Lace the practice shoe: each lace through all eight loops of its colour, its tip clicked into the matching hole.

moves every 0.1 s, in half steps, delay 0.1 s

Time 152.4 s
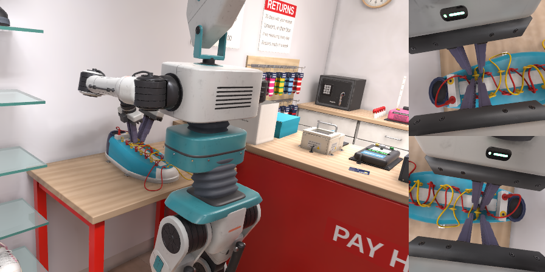C516 R433623643470595490426484566020e526543645 L426625636510594534573516433007e406546542

R494470489 L482494479
R483478478 L487482482
R473488470502500499500 L494470485500500497500
R474498472 L495472486502500496500
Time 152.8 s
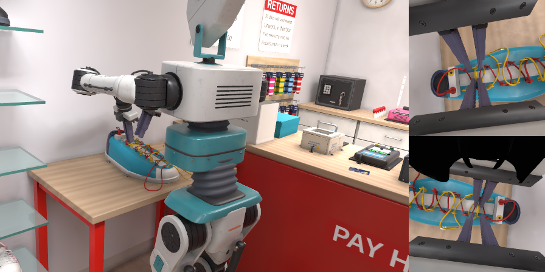C516 R430618639470595490426484566020e525539644 L423622632510593534573516434007e402544537

R479506478 L494484489503500498500
R490506490
L498498501
hold
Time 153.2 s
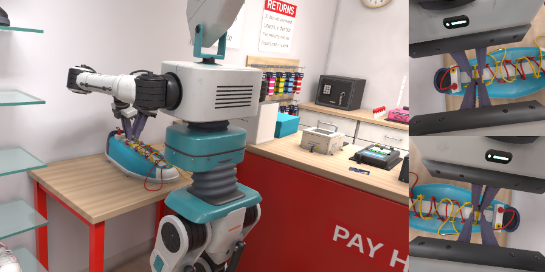C516 R427618635471595491426484566020e520539642 L422619630512593536573516434007e399542534

R500500500500500500480
hold
R500500500
hold
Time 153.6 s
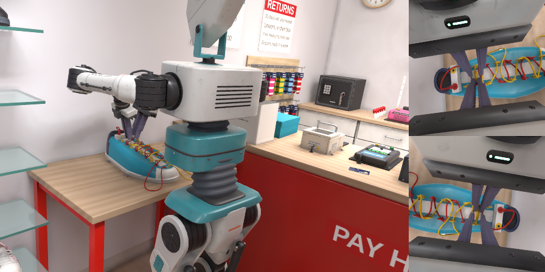C516 R427618635470595491426484566020e520539642 L422619630512593536573516434007e399542534

hold
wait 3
L499500498500500500513
hold
hold
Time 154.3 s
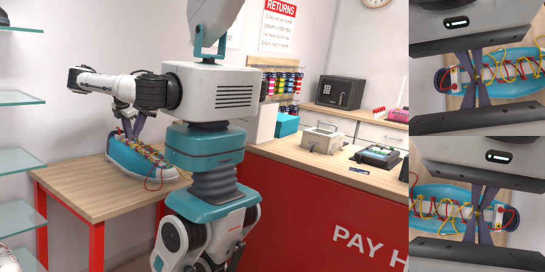C516 R427618635470595491426484566007e520539642 L422619630512593536573516434007e399542534

L500500500
hold
hold
R496498505 L493500500
R487496520502500499500 L471496502502500499500
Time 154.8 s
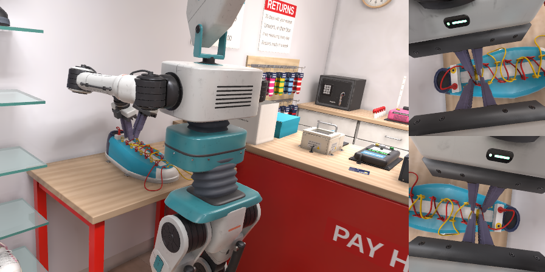C516 R427618635471595491426484566007e520539642 L422619630512593536573516434020e399542534

R476498531503502498500e468498484 L451496501503500498500
R470506530505502496500 L448502504502502496500
R474514525 L458508507502502496500
R484520515503500498500 L479516508503500498500e501506502
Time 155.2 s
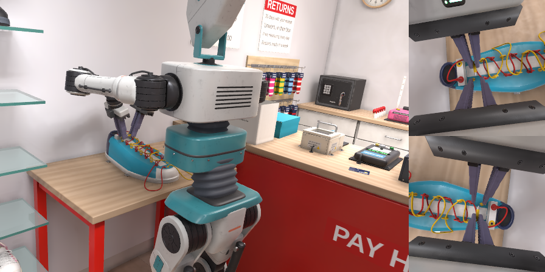C516 R422618641472596493427484566007e514540639 L413618631514592537573516433020e398545532

R490518507504500499500 L492524506503500498500e502510499
R494512499504500499500 L498520504505500496500
R492506493503502498500 L500516503
R491504492505502496500 L500510503504500499500
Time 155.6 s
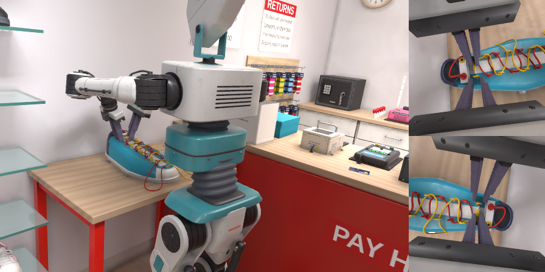C516 R420622643474596495426483565007e510542637 L410622632516591539573515434020e398547532

R492502493 L500504503503502498500
R494500495502500499500
hold
hold
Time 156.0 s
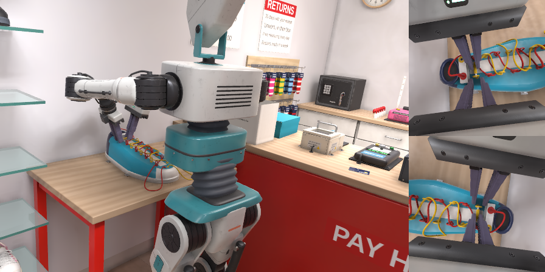C516 R418623641476597497427483566007e507542635 L410624632518590541573516433020e398549531

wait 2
L501500502
R497500500
R495502496
R492502493
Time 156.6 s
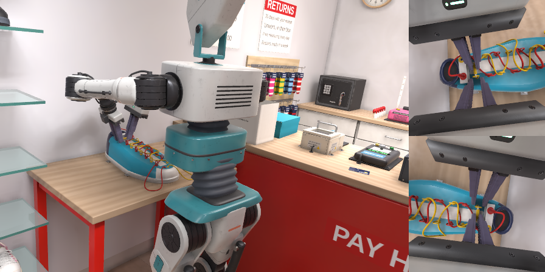C516 R418623641476597497426484566007e507542634 L410624632518590540573516433020e398549531

R491502492
R491502492
R491502492
R491502492
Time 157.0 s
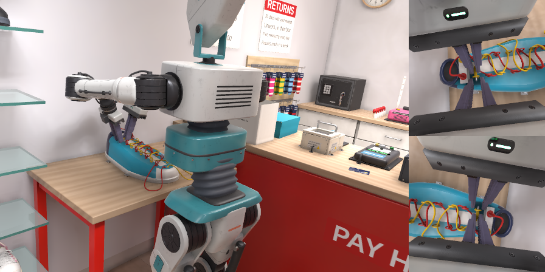C516 R416623639476597497427484566007e506542633 L410624632518590540573516433020e398549531

R494502492
hold
hold
L500500500
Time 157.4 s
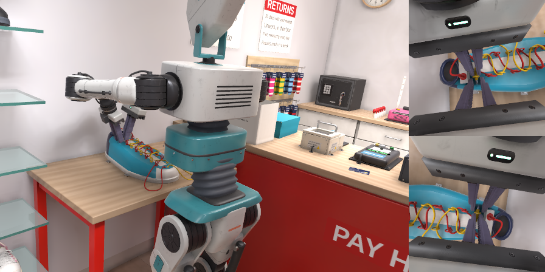C516 R415623638476597497426483566007e505542632 L410624633518590541573516433020e398549531

L500500500500500500480
hold
hold
hold
hold
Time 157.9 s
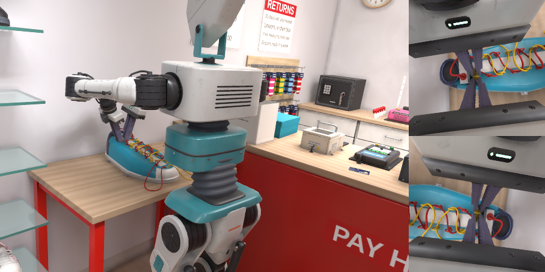C516 R415623638476597497426483566007e505542632 L410624633518590541573516433008e398549531

hold
hold
hold
R500500500500500500513
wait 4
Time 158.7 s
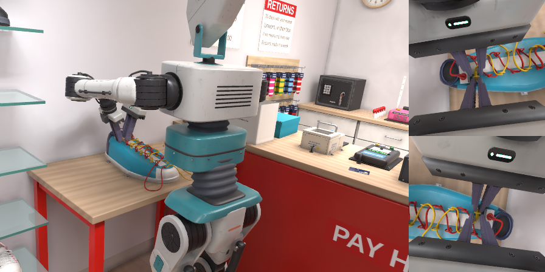C516 R415623638476597497426483566020e505542632 L410624633518590541573516433007e398549531

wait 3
R500494500 L496500495
R502484499 L489500488
R502472496 L484500482
R500466493 L478498477
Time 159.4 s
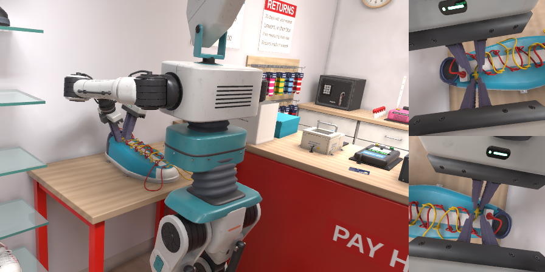C516 R415621638476597497426483566020e505541633 L409624631518590541573516433007e397549530

R496468488497498502500 L476488471501498502500
R492472479493496510500 L479476466502498506500
R487474470488496517500 L479462458500498510500
R483468460486494521500e530496520 L475448446497498512500e476454448
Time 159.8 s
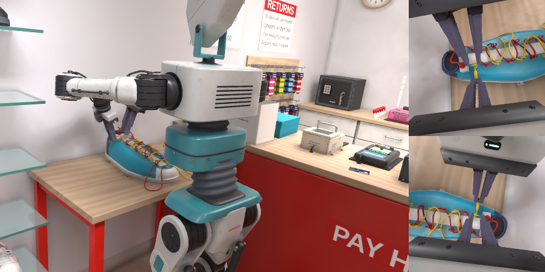C516 R414614634471595493426482565020e507539635 L404620624514590542573519434007e394547523

R479464456484492525500e533498520 L472442439498498514500e477452442
R478462454482492526500 L471440437500498513500e482454439
R478462454482492526500 L471440437498498514500
R479462456484494525500 L471440437498498514500
